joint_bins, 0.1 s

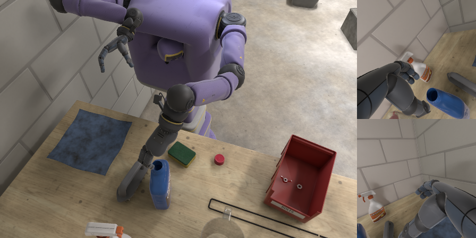R joints 120 24 -93 132 -128 102 -14, 437 -51 362, 64 49 -60, 68 -72 14, 83, tips 17 -11 104, 26 92 107, 7 92 107. L joints 92 20 -51 49 58 -82 6, 680 229 312, 0 0 -100, -97 25 0, 55, tips 17 -5 106, 26 -76 107, 7 -76 107. Torso joints 471. Camera 982 459 980, -54 -27 -80, -41 91 -3

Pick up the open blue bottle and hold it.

129 127 118 131 121 131 149 255 128 128 128 128 128 128 128 128 128 128 128 128 128 128 128 128 171 128 128 128 128 128 128 128 128 128 128
